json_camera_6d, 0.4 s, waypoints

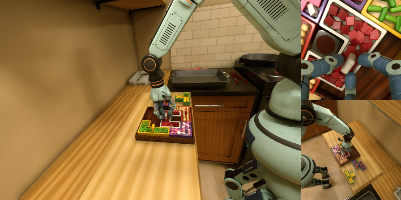R 69 69 660, 24 88 41, -95 13 29, 25, tips 0 -21 147, 18 10 146, -18 10 146. Base. Camera 439, -11 -88 -46
{"arm": {"position": [0.069, 0.069, 0.660], "rotation": [-0.206, 0.458, -0.865, -0.947, 0.128, 0.293], "gripper": 0.025, "thumb": [0.000, -0.021, 0.147], "index": [0.018, 0.010, 0.146], "middle": [-0.018, 0.010, 0.146]}, "base": [0.000, 0.000, 0.000]}

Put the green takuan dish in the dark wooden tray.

{"arm": {"position": [0.068, 0.057, 0.655], "rotation": [-0.206, 0.458, -0.865, -0.947, 0.128, 0.294], "gripper": 0.030, "thumb": [0.000, -0.023, 0.147], "index": [0.019, 0.010, 0.147], "middle": [-0.020, 0.011, 0.146]}, "base": [-0.001, 0.000, 0.000]}
